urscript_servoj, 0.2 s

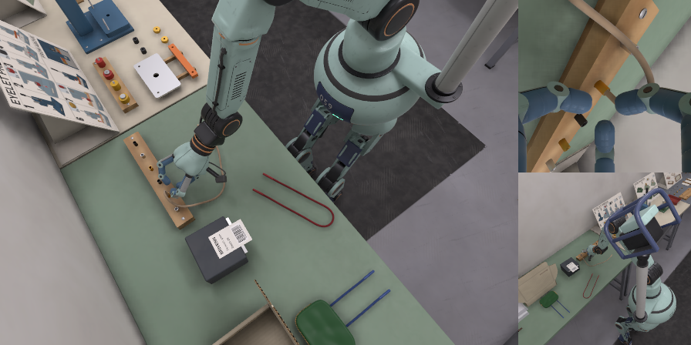R joints 8 40 115 -7 -32 4, 597 -81 58, 75 -6 -66, 66 -5 75, 22, tips 0 -21 133, 16 9 133, -16 9 133. Torso joints 276. Base. Camera 602 326 856, -24 -33 -91, -76 65 -4
servoj([0.1469, 0.7012, 2.0113, -0.1178, -0.5547, 0.0719])
rq_move(215)
set_thumb([0.000, -0.021, 0.133])
set_index([0.016, 0.009, 0.133])
set_middle([-0.016, 0.009, 0.133])
set_torso([0.276])
set_base([0.000, 0.000, 0.0000])

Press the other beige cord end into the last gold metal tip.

servoj([0.1571, 0.6478, 2.0746, -0.1310, -0.5438, 0.0289])
rq_move(218)
set_thumb([0.000, -0.019, 0.133])
set_base([0.000, 0.000, 0.0001])
